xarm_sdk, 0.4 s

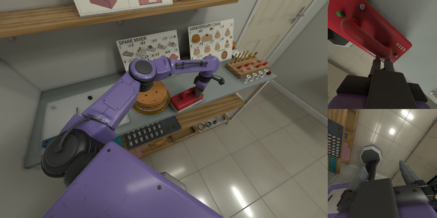R 341 -319 375, 0 0 -100, 0 -100 0, 94. L 642 107 80, 0 0 -100, 100 -2 0, 14. Base. Head 31 55. Camera 112 37 625, 49 29 -82, 52 -86 0
right.set_servo_cartesian([341.4, -319.2, 375.0, -180.0, 0.0, 0.0])
right.set_gripper_position(850)
left.set_servo_cartesian([641.6, 106.6, 80.0, -179.7, 0.0, 89.0])
left.set_gripper_position(129)
base.move(0.0, 0.0, 0.0)
head.move(31.0, 55.1)

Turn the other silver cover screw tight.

right.set_servo_cartesian([341.2, -319.2, 375.1, -180.0, 0.0, 0.0])
left.set_servo_cartesian([641.7, 106.1, 79.6, -179.8, 0.0, 88.9])
left.set_gripper_position(3)
base.move(0.1, 0.0, 0.0)
head.move(30.9, 55.1)
